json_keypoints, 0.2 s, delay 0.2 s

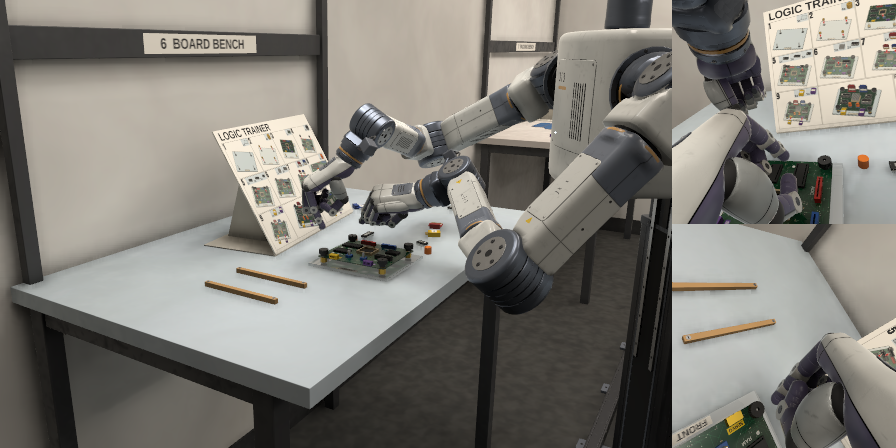R 567 -145 92, -1 0 -100, 100 3 -1, 0, tips 21 44 80, 17 47 124, 6 43 75, -10 40 66, -22 39 60. L 454 -181 82, 30 -49 -82, -93 6 -37, 9, tips 19 -36 110, 15 -74 129, 6 -44 74, -10 -40 66, -22 -39 59. Base. Camera 573 1092 433, -3 -96 -27, -100 3 0
{"right": {"points": [568.4, -145.2, 211.5, 557.4, -145.2, 91.6, 577.4, -144.5, 91.4], "thumb": [20.9, 44.4, 80.2], "index": [17.3, 47.4, 124.2], "middle": [5.8, 43.2, 74.6], "ring": [-10.0, 39.9, 65.9], "little": [-22.4, 38.9, 59.8]}, "left": {"points": [418.5, -121.8, 179.7, 441.2, -180.0, 76.3, 467.6, -181.6, 86.9], "thumb": [19.1, -35.6, 109.9], "index": [14.8, -74.4, 128.8], "middle": [5.9, -43.8, 74.4], "ring": [-10.4, -40.1, 66.5], "little": [-22.3, -39.0, 59.3]}, "base": [0.0, 0.0, 0.000]}

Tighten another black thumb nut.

{"right": {"points": [568.4, -145.4, 211.1, 557.4, -145.3, 91.2, 577.4, -144.6, 91.0], "thumb": [21.6, 44.2, 80.7], "index": [17.0, 47.2, 124.9], "middle": [5.8, 43.2, 74.4], "ring": [-9.9, 40.2, 66.6], "little": [-22.3, 39.2, 59.8]}, "left": {"points": [418.4, -121.8, 179.3, 411.9, -178.2, 64.1, 496.8, -183.3, 98.2], "thumb": [14.8, 12.7, 123.6], "index": [14.8, -105.4, 123.8], "middle": [5.9, -43.9, 74.5], "ring": [-10.4, -40.1, 66.4], "little": [-21.4, -39.0, 59.3]}}
